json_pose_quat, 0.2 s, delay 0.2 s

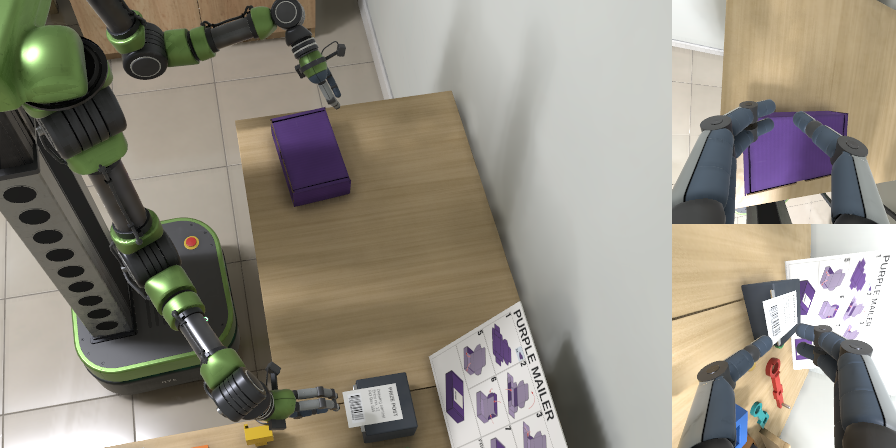R 399 -642 907, 87 -6 -48, 48 -3 88, 26, tips 0 -22 145, 12 21 146, -12 21 146. L 591 81 937, 38 -26 -89, -4 -96 26, 20, tips 0 19 145, 12 -18 147, -12 -18 146. Base. Camera 285 -1038 2434, 13 46 -88, 97 -24 2
{"right": {"position": [0.399, -0.642, 0.907], "rotation": [0.372, 0.630, 0.587, 0.346], "gripper": 0.026, "thumb": [0.000, -0.022, 0.145], "index": [0.012, 0.021, 0.146], "middle": [-0.012, 0.021, 0.146]}, "left": {"position": [0.591, 0.081, 0.937], "rotation": [0.133, 0.972, 0.005, 0.194], "gripper": 0.020, "thumb": [0.000, 0.019, 0.145], "index": [0.012, -0.018, 0.147], "middle": [-0.012, -0.018, 0.146]}, "base": [0.000, 0.000, 0.000]}

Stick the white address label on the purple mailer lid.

{"right": {"position": [0.438, -0.649, 0.860], "rotation": [0.355, 0.640, 0.597, 0.330], "thumb": [0.000, -0.022, 0.146]}, "left": {"position": [0.591, 0.081, 0.936], "rotation": [0.134, 0.972, 0.005, 0.193], "thumb": [0.000, 0.018, 0.146], "middle": [-0.012, -0.019, 0.147]}}
